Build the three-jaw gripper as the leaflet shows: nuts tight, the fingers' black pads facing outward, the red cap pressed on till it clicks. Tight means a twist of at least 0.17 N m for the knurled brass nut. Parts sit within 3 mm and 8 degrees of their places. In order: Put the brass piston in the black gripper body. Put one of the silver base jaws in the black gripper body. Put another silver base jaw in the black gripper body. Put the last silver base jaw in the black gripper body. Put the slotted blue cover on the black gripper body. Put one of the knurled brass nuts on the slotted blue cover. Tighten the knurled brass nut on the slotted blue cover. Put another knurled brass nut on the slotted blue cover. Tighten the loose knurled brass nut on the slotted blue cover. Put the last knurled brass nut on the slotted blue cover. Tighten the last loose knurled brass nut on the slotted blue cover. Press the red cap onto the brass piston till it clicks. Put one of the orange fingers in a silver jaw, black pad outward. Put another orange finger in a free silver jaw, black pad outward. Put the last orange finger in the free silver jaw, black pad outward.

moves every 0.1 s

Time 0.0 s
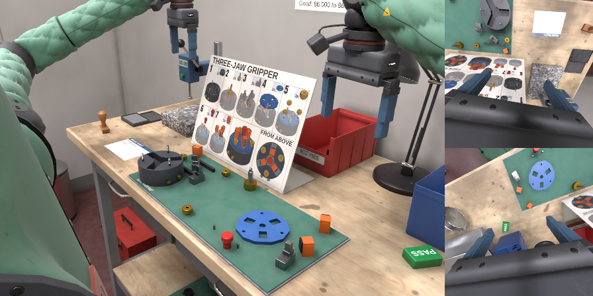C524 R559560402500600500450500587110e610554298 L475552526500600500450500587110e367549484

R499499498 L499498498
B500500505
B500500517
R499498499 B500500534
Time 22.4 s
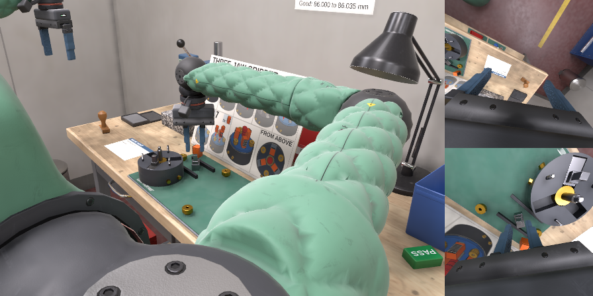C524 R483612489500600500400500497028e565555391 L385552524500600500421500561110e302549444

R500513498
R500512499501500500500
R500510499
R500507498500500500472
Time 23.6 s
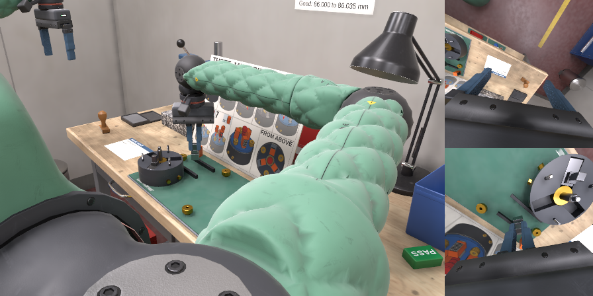C524 R483608489500600500400500498011e565554391 L385552524500600500421500561110e302549444

R496452496501516500500
R492465494500530500500
R488478492500537500500
R485485491500539500500
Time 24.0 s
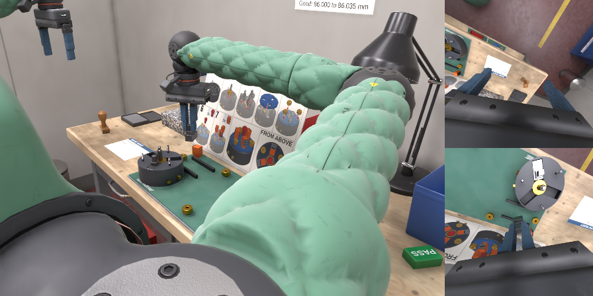C524 R480595487500600500408500539011e564546391 L385552524500600500421500561110e302549444

R483489490500541500500
R483490489500541500500e487502507
R483492488500541500500e488504507 Le505506506
R483495488501541500500
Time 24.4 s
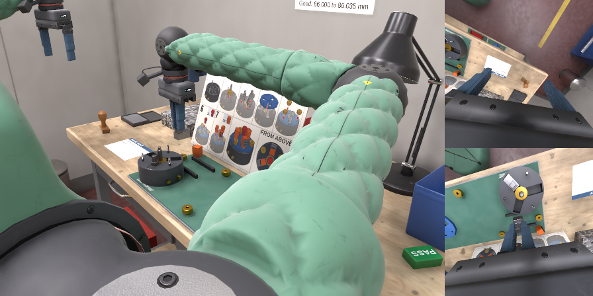C524 R473592483501600500445501583011e562545393 L385552524500600500421500561110e302550444

R483501489501540500500
R485512489500536500500
R492521494500522501500
R497527497
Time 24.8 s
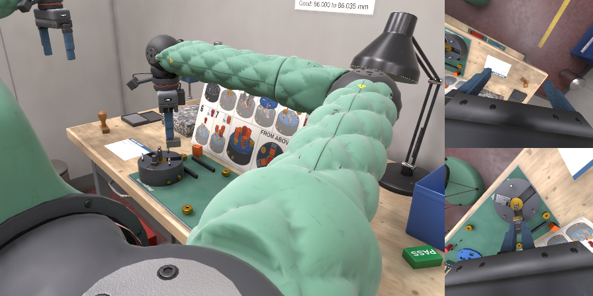C524 R468599481500600500483500599011e560547394 L385552524500600500421500561110e302549444

R501525498
R501516499
R500505499
hold
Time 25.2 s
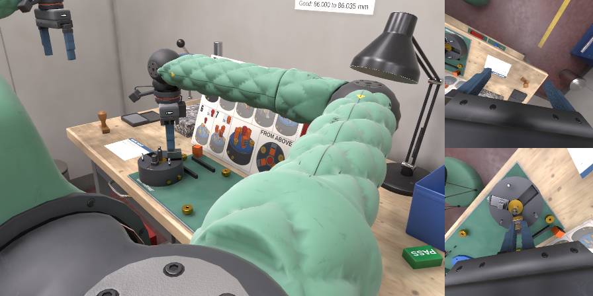C524 R468605481500600500483500599011e560552394 L385552524500600500421500561110e302549444

hold
R500498498
hold
hold
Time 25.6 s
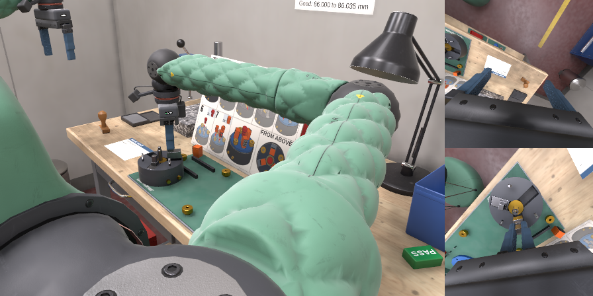C524 R467605481500600500483500599011e560552394 L385552524500600500421500561110e302549444

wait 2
R500498498
R500500498
R500501499
R500501499
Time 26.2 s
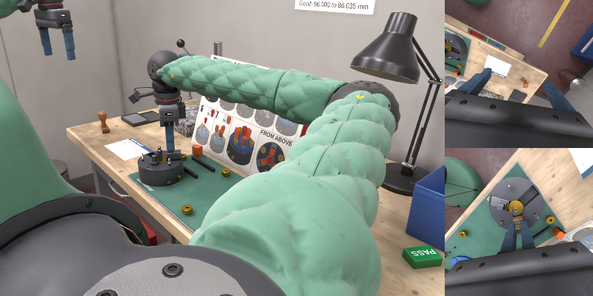C524 R467606481500600500483500599011e560552394 L385552524500600500421500561110e302549444

R500500499
R500500498
R500501498
R500503498
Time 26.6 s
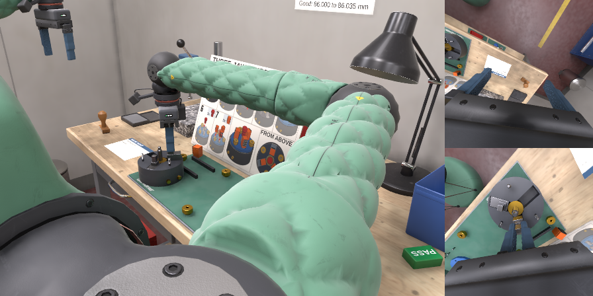C524 R467607481500600500483500599011e560553394 L385552524500600500421500561110e302549444

R500504498
R501504499
R501503499
R500503498
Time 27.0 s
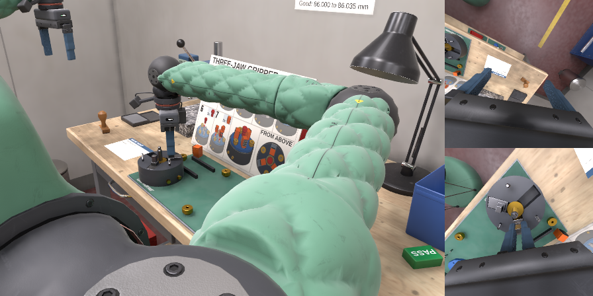C524 R468610481500600500483500599011e560554393 L385552524500600500421500561110e302549444

R500503498
R500502499
R501501499
R500500498
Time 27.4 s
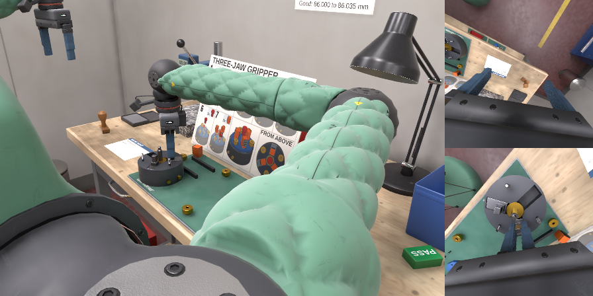C524 R468612481500600500483500599011e560555393 L385552524500600500421500561110e302549444

R500500498
hold
hold
R500499499500500500514
R500499499500500500506
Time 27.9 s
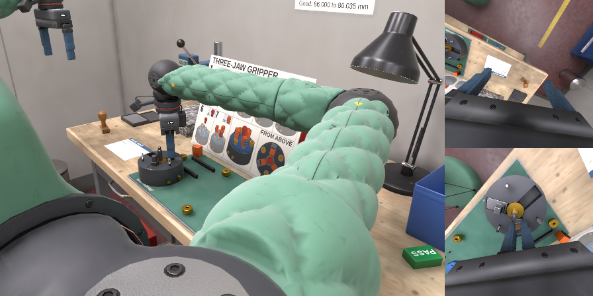C524 R467612481500600500483500599019e560555393 L385552524500600500421500561110e302549444

hold
hold
hold
hold
R501492498
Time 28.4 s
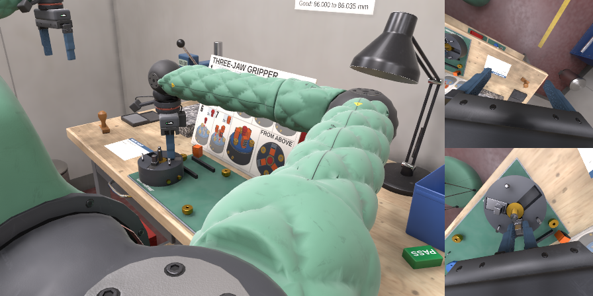C524 R467612481500600500483500599017e560555394 L385552524500600500421500561110e302549444

R500481498
R504471493
R511467483500498500500
R522474471500495500511
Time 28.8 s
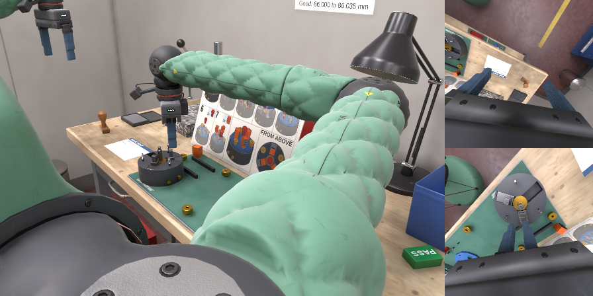C524 R470601477500600500481500598017e563550392 L385553524500600500421500561110e302549444

R530485460500492500500
R535498454500491500500
R535504453499490500500
R535505453499489500500
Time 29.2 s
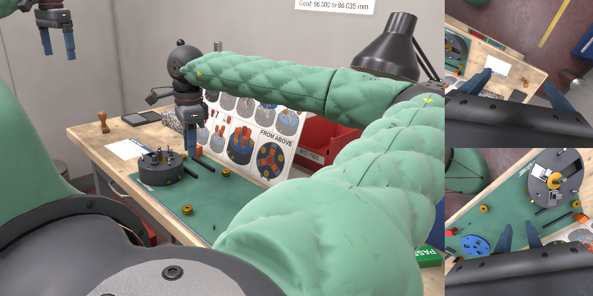C524 R484600458500600501468500595028e581549380 L386552523500600500421500561110e302549444

R534505453499489500500
R535505452499489500500
R535505452499488500500
R536505452499488500500
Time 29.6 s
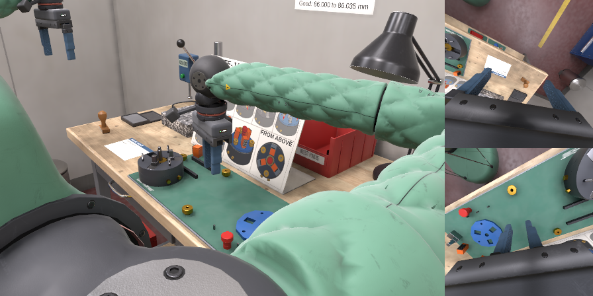C524 R498603439500600500453500588028e597551364 L385552524500600500421500561110e302549444

R536506452500488499500
R536506452500488499500
R534505453499488500500
R536505451499488500500
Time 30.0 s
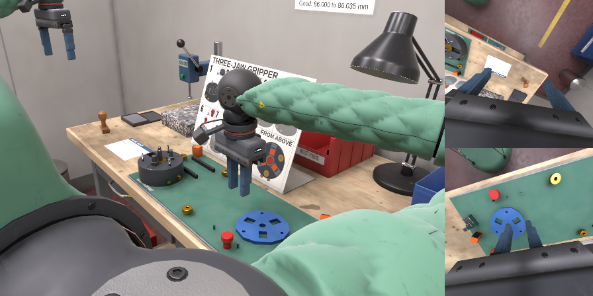C524 R511605422501600501440500580028e611553345 L386552524500600500421500561110e302549444

R535505452499489500500
R535505453499490500500
R534505455499491500500
R530506460500492500500
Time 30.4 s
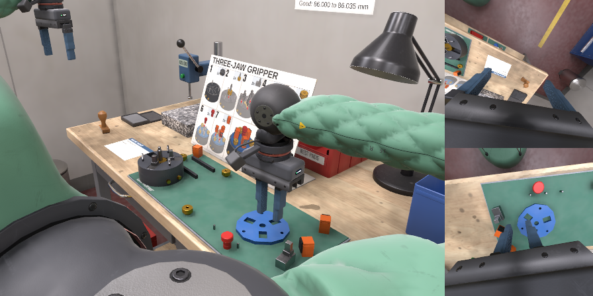C524 R527608401500600500428500569028e622555322 L385552523500600500421500561110e302549444

R525507466500494500500
R518508475499496500500
R510508485499497500500
R505506493
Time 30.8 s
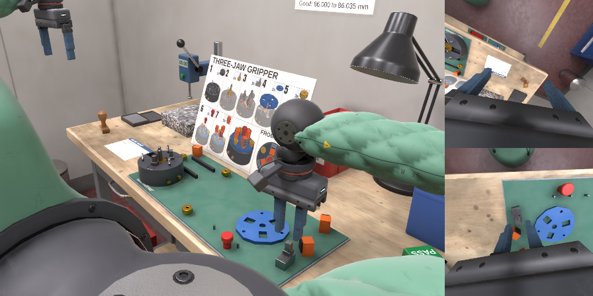C524 R533611392500600500424500565028e626557308 L385552524500600500421500561110e302549444

R502503496
hold
R501499498
hold
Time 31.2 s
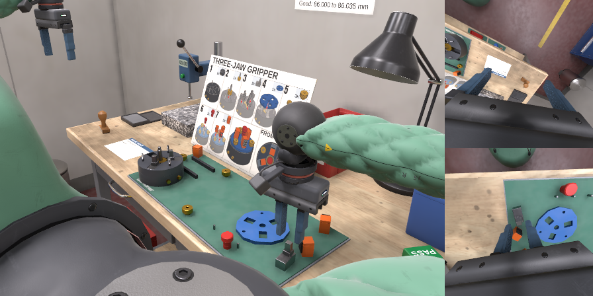C524 R534612392500600500424500565028e626558306 L385552524500600500421500561110e302549444

hold
hold
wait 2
R500505499e499500504
R499511499e499505504
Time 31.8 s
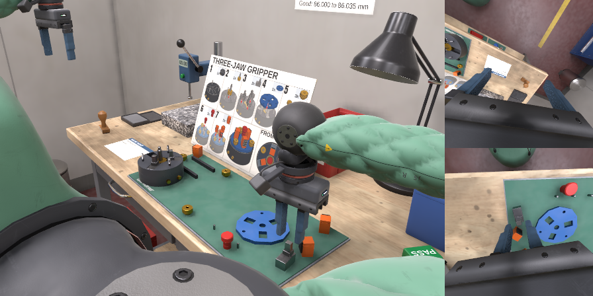C524 R534613392500600500424500565028e626557306 L385552524500600500421500561110e302549444

R499513499e498507505
R500512498e499510502
R501510498500501500500e499508502
R500507498500501500472
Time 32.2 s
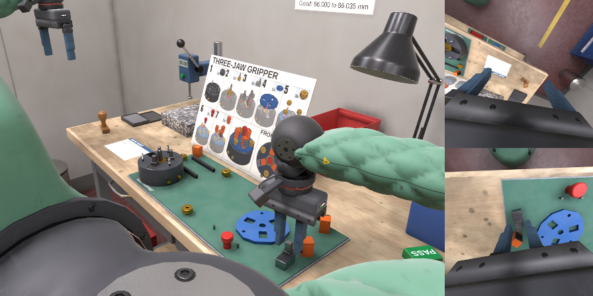C524 R534618392500600500424500565028e626560306 L385552524500600500421500561110e302549444

R500503499
hold
hold
hold
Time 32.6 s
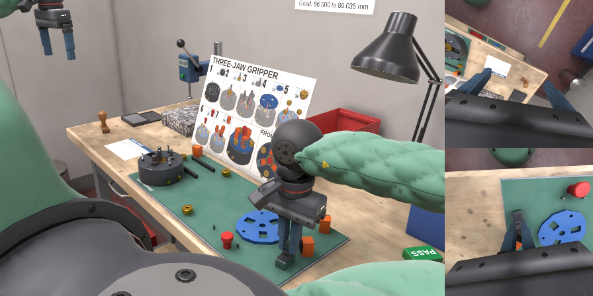C524 R534619392500600500425501566011e626561307 L385552524500600500421500561110e302549444

hold
R500496499
R500487498
R499475499
R495464505501503500500
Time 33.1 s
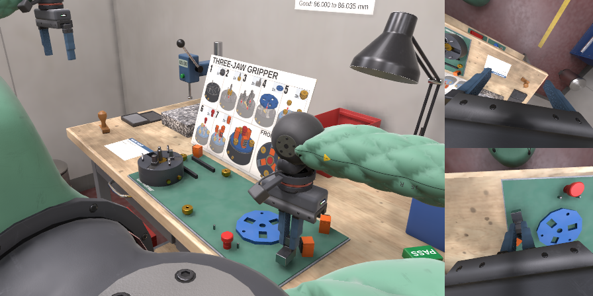C524 R534616392500600500425500566011e626558307 L386552524500600500421500561110e302549444

R488459513500507500500
R477467525500512500500
R468479537500516500500e480490558
R463488542500519500500e475492563
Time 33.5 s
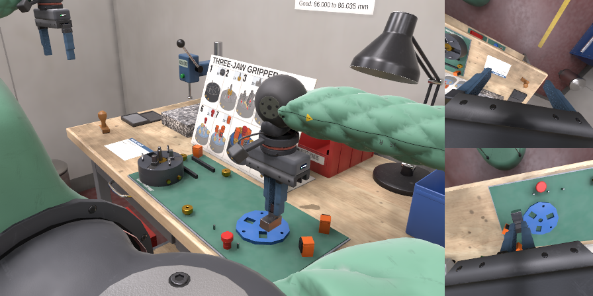C524 R525602402501600500436500577011e622552322 L385552524500600500421500561110e302549444

R462491543500522500500e473493561
R462493542501524500500
R463491542501525500500
R463491541501525500500
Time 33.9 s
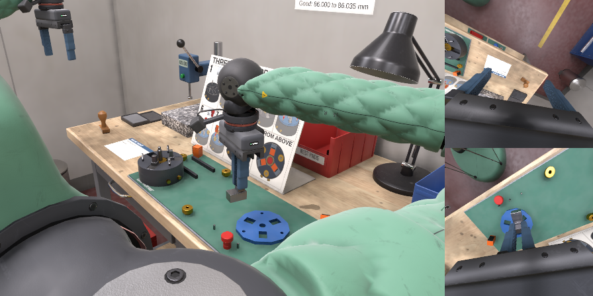C524 R510599421501600499465501594011e610549346 L385552524500600500421500561110e302549444

R463492541501526500500
R463492542501527500500
R462492543501528500500
R462492543501527500500
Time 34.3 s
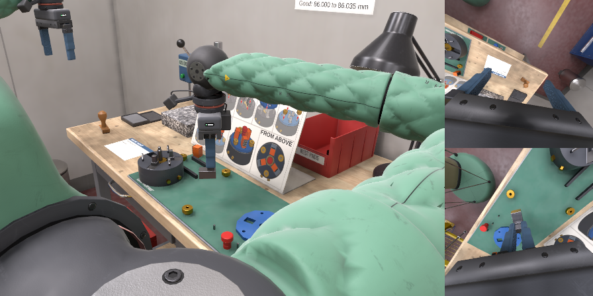C524 R496597437501600499498501600011e596547365 L385552524500600500421500561110e302549444

R463492542501526500500
R463492542501526501500
R464492542501526501500
R464492542501525500500
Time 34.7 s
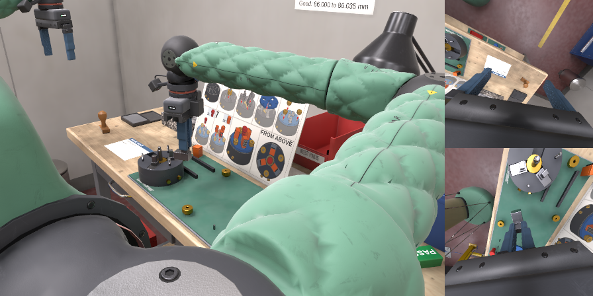C524 R480594455500600499535501593011e579546381 L385552524500600500421500561110e302549444

R463491542501524500500
R463492542501522500500
R463495542501520500500
R466503539501518500500
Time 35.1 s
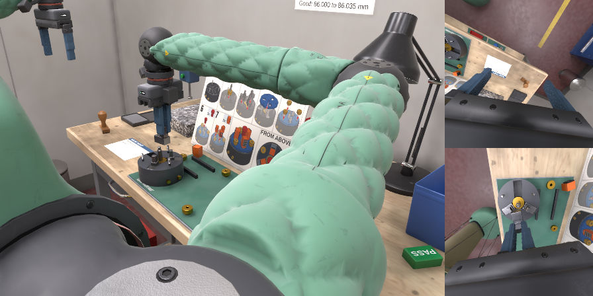C524 R463592476500600498567501574011e559543394 L385552524500600500421500561110e302549444

R473513532502515500500
R484523519502509500500
R496528506
R502524499
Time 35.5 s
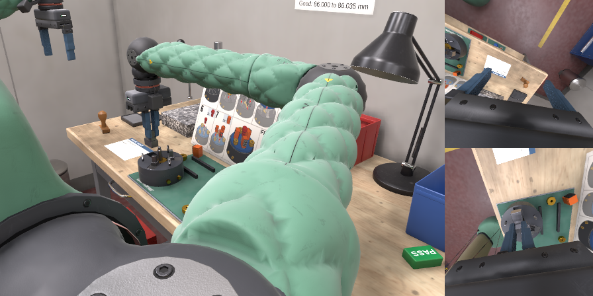C524 R455601486500600500577500564011e549547399 L385553524500600500421500561110e302550444

R502515498
R500507498
hold
hold
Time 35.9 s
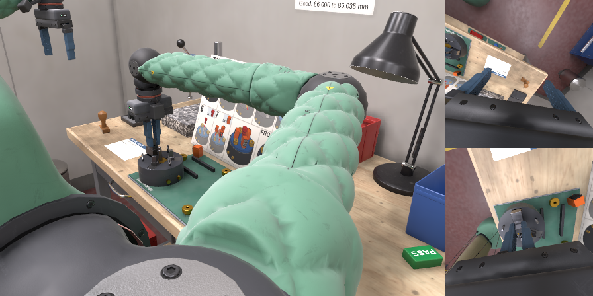C524 R455605485500600500577500564011e549550399 L385552524500600500421500561110e302549444

hold
hold
hold
R501498499
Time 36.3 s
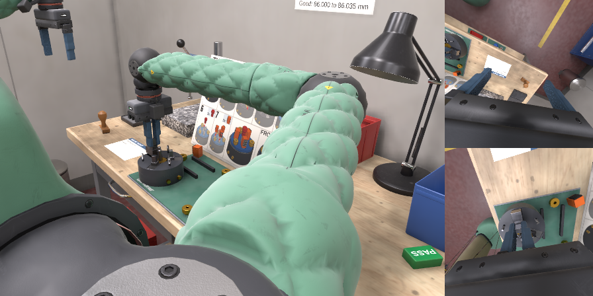C524 R455605485500600500577500564011e549550399 L385552524500600500421500561110e302549444

R501498499
R501498498
hold
hold
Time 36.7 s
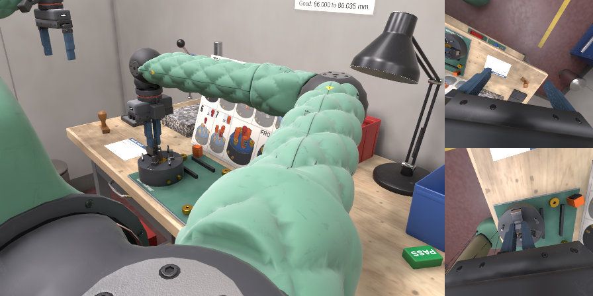C524 R455605485500600500577500564011e549550399 L385552524500600500421500561110e302549444

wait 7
R499497499
hold
R500498498
hold
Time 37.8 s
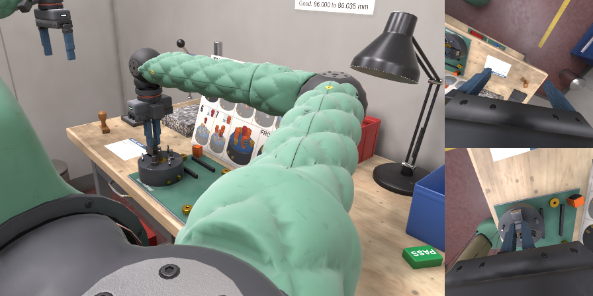C524 R455605485500600500577500564011e549550399 L385552524500600500421500561110e302549444

hold
R500499498500501500500
R500500497
R500501497
R501500498
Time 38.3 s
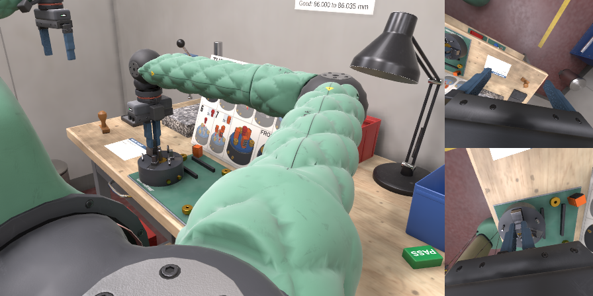C524 R455606485500600500577500564011e549550399 L385552524500600500421500561110e302549444

R501500499
R500501499
R500502498
R500503498
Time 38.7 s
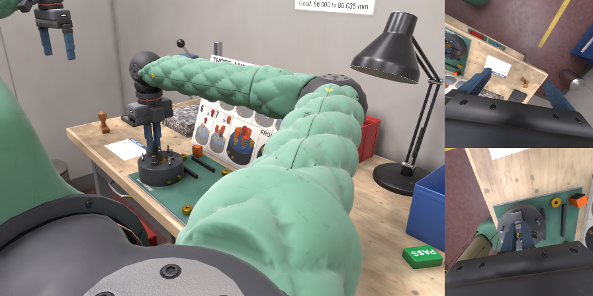C524 R455608485500600500577500564011e549551399 L385552524500600500421500561110e302549444

R500503498
R500503498
R500503499
R500504499
